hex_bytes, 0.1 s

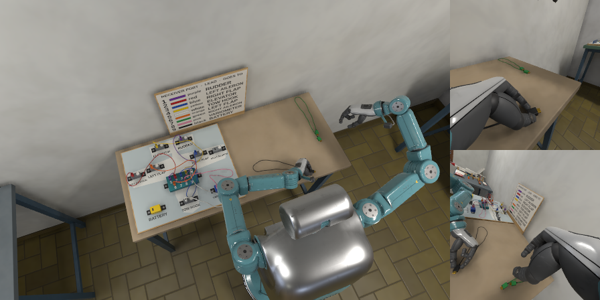R 525 1114 658, -28 95 -14, -85 -18 50, 15, tips 15 26 124, 15 68 126, 7 44 74. L 404 1342 521, 62 78 -3, -5 0 -100, 4, tips 16 -33 125, 16 -59 126, 6 -44 66. Base. Camera 1356, -2 90 43, 100 2 0

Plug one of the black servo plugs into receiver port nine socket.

800800800800800800D7F800800800800800800800800800800800800800800800FFF80A7EB7F880480D7FB800800800800800800
